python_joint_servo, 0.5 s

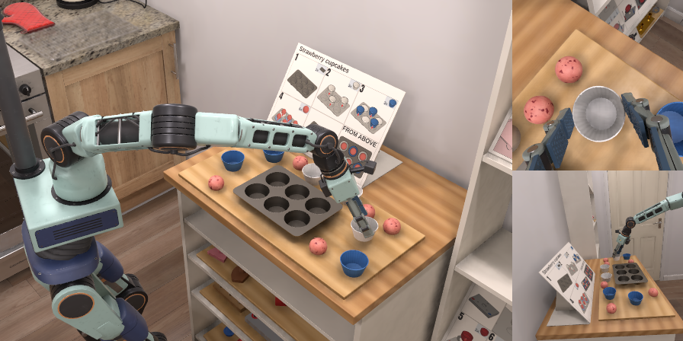R joints 63 63 58 80 -69 43 -150, 653 -347 88, 42 -16 -89, -35 -94 1, 66. Torso joints 391. Camera -115 -1353 1180, 34 72 -60, 90 -43 -1
arm.servo_j([1.103, 1.095, 1.007, 1.393, -1.207, 0.754, -2.609])
arm.gripper.move(0.066)
torso.move(0.391)

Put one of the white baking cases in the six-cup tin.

arm.servo_j([1.123, 0.897, 1.044, 1.683, -1.236, 0.726, -2.354])
arm.gripper.move(0.061)
